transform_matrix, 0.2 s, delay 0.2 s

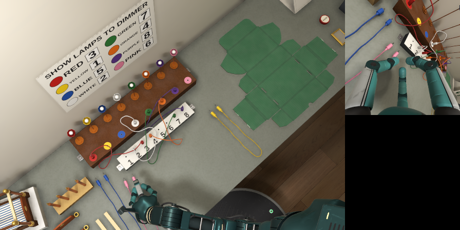R 530 14 855, 59 -50 -64, -34 -87 36, 20, tips 0 -18 152, 15 9 152, -16 9 153. Base. Camera 352 89 2211, 13 -27 -96, -91 -41 0
matrix: 0.735 -0.341 0.586 0.530 -0.007 -0.868 -0.497 0.014 0.678 0.361 -0.641 0.855; gripper: 0.020; thumb: 0.000 -0.018 0.152; index: 0.015 0.009 0.152; middle: -0.016 0.009 0.153
base: 0.000 0.000 0.000

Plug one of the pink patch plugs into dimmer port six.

matrix: 0.744 -0.308 0.592 0.528 0.024 -0.874 -0.485 0.023 0.667 0.375 -0.643 0.834; index: 0.016 0.009 0.152
